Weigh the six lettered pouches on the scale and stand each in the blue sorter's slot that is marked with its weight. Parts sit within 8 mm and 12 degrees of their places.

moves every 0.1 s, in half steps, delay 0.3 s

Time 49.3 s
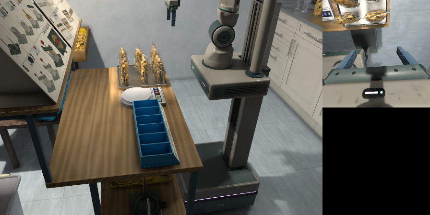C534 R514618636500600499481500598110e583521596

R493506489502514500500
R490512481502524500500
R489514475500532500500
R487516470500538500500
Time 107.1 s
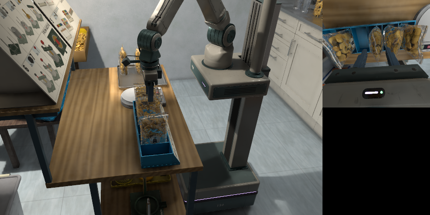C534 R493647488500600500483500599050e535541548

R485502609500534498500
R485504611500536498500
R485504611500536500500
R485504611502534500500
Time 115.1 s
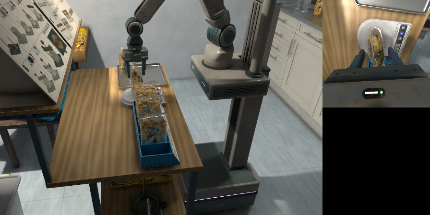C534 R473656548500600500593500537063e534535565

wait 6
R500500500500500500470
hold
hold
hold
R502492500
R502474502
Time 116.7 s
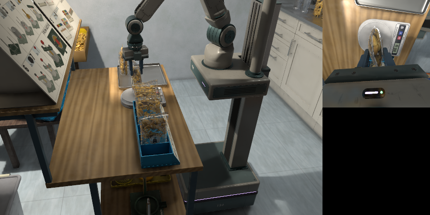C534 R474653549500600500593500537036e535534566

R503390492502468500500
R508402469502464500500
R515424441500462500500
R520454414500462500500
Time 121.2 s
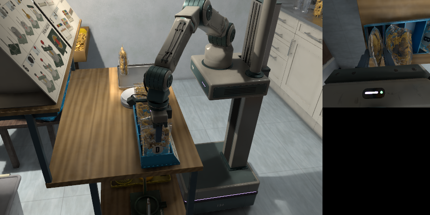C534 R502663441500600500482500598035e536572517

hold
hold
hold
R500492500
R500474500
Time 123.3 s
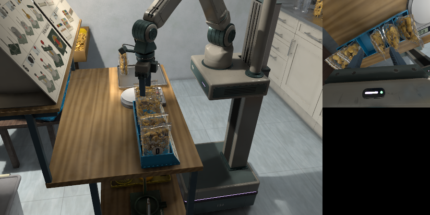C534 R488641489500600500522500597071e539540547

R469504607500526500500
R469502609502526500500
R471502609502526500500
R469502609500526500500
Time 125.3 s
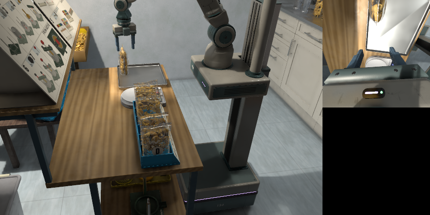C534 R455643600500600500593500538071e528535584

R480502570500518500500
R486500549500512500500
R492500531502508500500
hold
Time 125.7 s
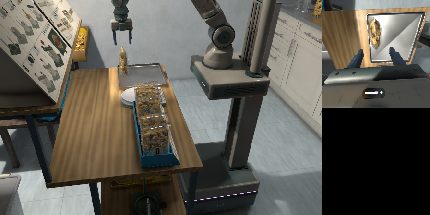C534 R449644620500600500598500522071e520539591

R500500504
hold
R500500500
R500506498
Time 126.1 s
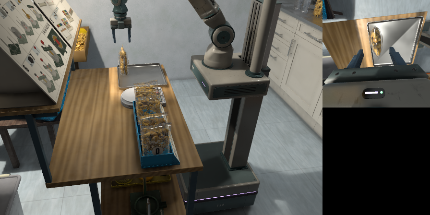C534 R447644625500600500599500517071e517542593

R500520498500498500500
R500540498
R498558498500498500500
R500568498
R500566498
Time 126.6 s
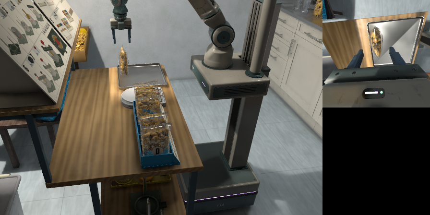C534 R447645625500600500598500518071e517542593

R500556498
R500540498
R500526500
hold
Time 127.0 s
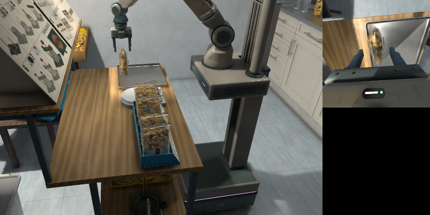C534 R447658625500600501598500518071e511547594

R500504500
R500500500498500500462
hold
hold
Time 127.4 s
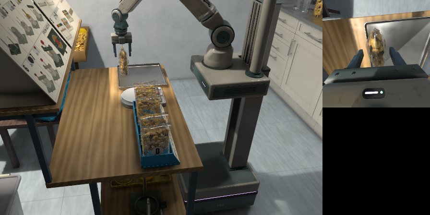C534 R447664625500600501598500518071e509549594

hold
hold
hold
hold
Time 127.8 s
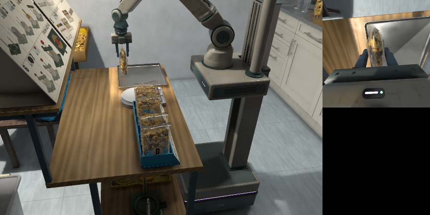C534 R447664625500600500598500518042e509550595

hold
R500480500500500500496
R502458498
R506434485502498500500
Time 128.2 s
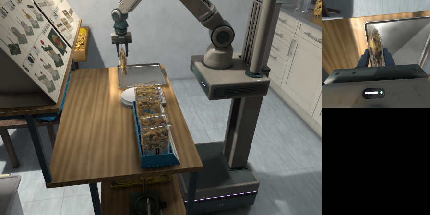C534 R447664625500600500598500518036e509550595

R512426465
R522446432500494500500
R531476407500492500500
R535496393500492500500
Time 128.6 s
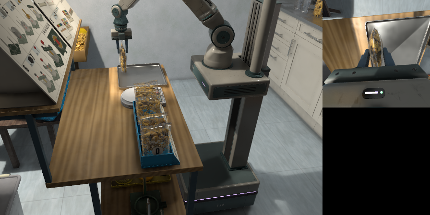C534 R448657624500600500598500519035e512546594

R535500391500492500500
R535500393500492500500
R535500393500492500500
R535500391498492500500
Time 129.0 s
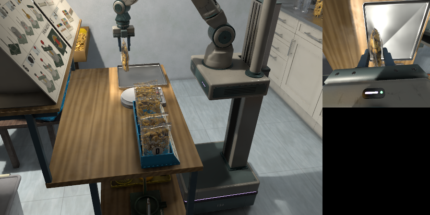C534 R453650607500600500597500523035e522538586

R535500391498492500500
R535500393500492500500
R535498393500492500500
R535498393500492498500
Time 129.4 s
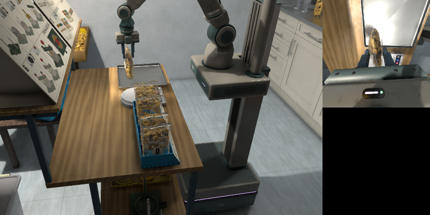C534 R461650585499600500596500529035e529535578

R534502399500494498500
R528512415500494500500
R522524434
R512530463498498500500
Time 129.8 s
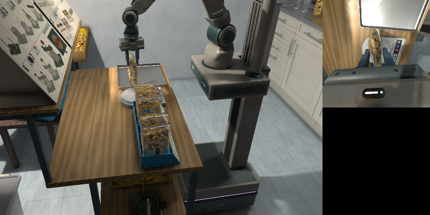C534 R469650563500600500594500534035e535533570

R504530486
R500518500
R500506500500500500528
hold
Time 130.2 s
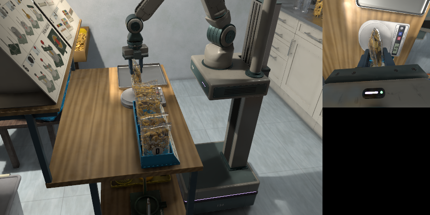C534 R473654549500600500593500537035e536534564

hold
R500500502
R500500502
hold
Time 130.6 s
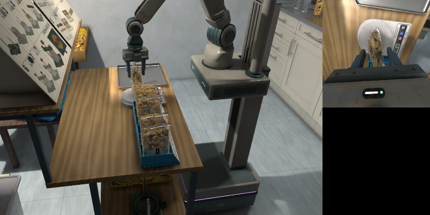C534 R473656548500600500593500537063e535535564

hold
hold
hold
hold
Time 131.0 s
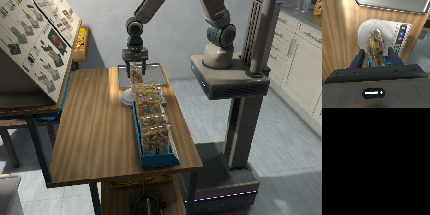C534 R473656549500600500593500537063e534535564

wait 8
R500500500500500500470
hold
hold
hold
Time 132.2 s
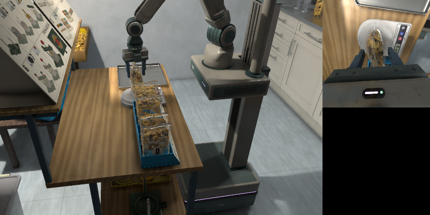C534 R473656549500600500593500537063e534535564

R500498500
R500482500
R500462500500498500500
R503434492500488500500
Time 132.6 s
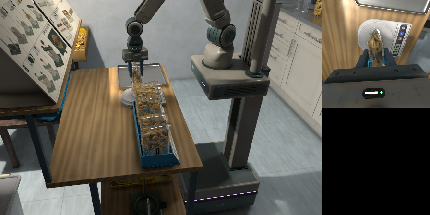C534 R473657548500600500593500537039e534535564

R506414483500478500496
R508404471500468500500
R510404467500462500500
R510408463500460500500
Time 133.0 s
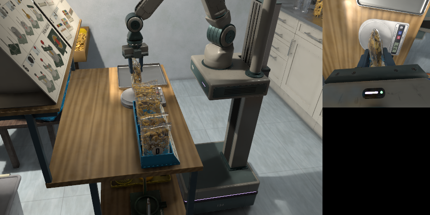C534 R474649548500600500592500540036e538533566

R511414459500460500500
R514432447500460500500
R516450435500460500500
R519470422500460500500
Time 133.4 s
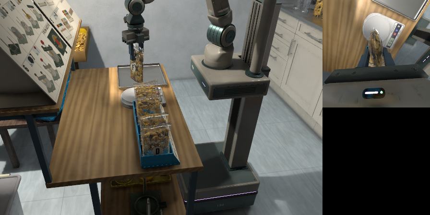C534 R475630541500600500579500561035e547528571

R523486410500460500500
R525496404500460500500
R526500400500462500500
R526500400500462500500
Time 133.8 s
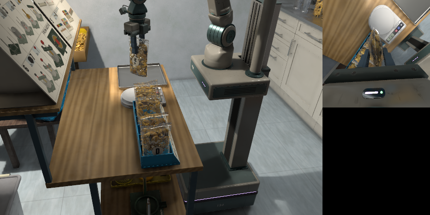C534 R479618528500600500558500582035e550527570

R526500400500460500500
R526500402500460500500
R526498402500460500500
R526498402500460500500
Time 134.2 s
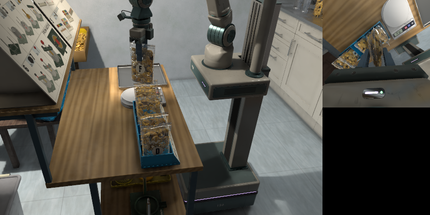C534 R485618508500600500533500594035e548530563

R526502400498460500500
R523522412498464500500
R519546426500470500500
R512572451500480500500
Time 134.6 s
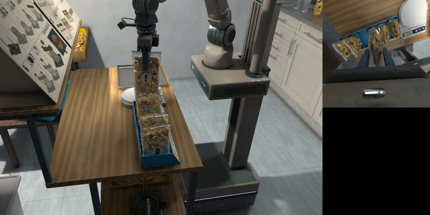C534 R490618488500600501504499600035e545534553

R505586476
R500588496
R500582500
R500564500
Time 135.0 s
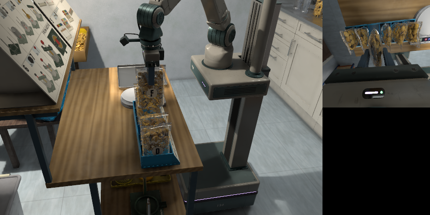C534 R495627472500600501483499598035e541542543

R500544500
R500522502
hold
hold
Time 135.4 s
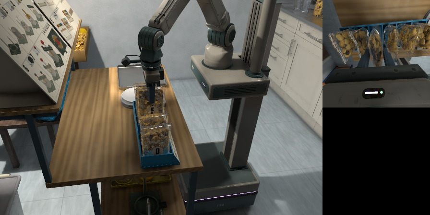C534 R495644471500600500482500598035e538546539

hold
hold
R502510502
R504522502
R504534502
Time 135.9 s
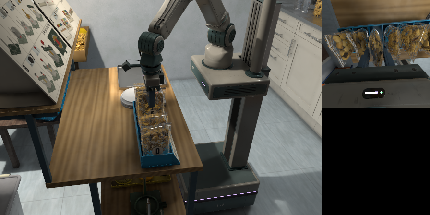C534 R495646472500600500482500598035e538547538

R500540500
R500550500
R500554500
R500548500
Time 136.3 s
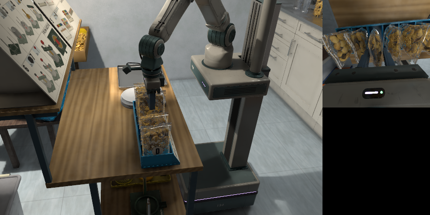C534 R495650472500600500482500598035e537548537

R500534502
R500516502
hold
R500500500
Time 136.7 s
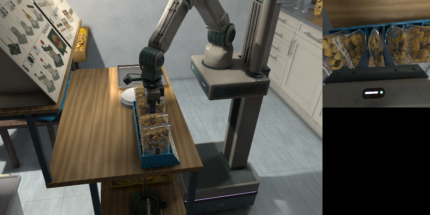C534 R495661472500600500482500598035e535552534

hold
R500500500500498500515
hold
hold
hold
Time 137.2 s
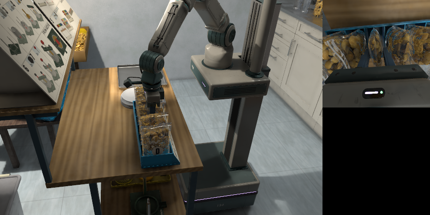C534 R495663472500600500482500598035e534553533

R500496500
R500480500
R500460500
R500430502
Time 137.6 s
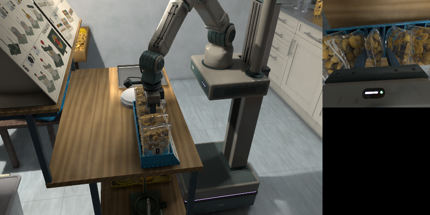C534 R495663472500600500481500598050e534553533

R502408502
R512396503
R526400505500500500540
R553418508500500500540
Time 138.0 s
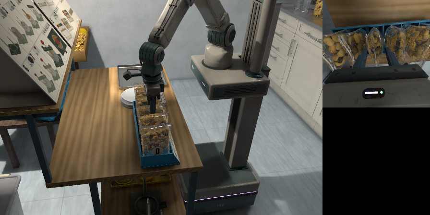C534 R495653472500600500481500598050e536550536

R577440513500500500540
R583460516
R571472514
R551482510
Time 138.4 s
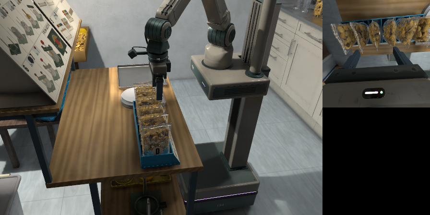C534 R503634473500600500482500598104e543541543

R536488504
R518494502
hold
hold
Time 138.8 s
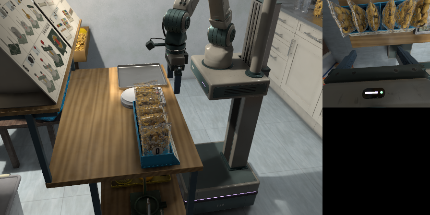C534 R516629476500600500481500598110e552534549

hold
hold
hold
hold
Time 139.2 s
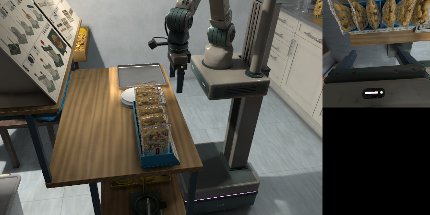C534 R517628476500600500481500598110e553533550

hold
hold
hold
hold
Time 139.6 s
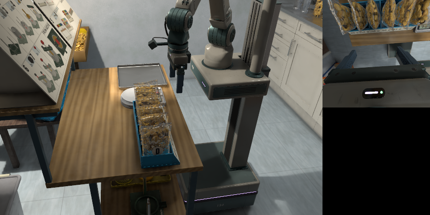C534 R517628476500600500481500598110e553533549

hold
hold
hold
hold
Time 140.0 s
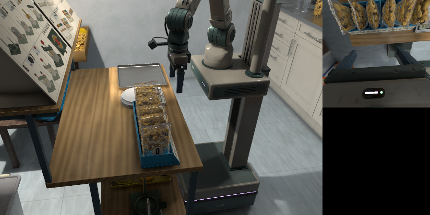C534 R517628476500600500481500598110e553533549

done
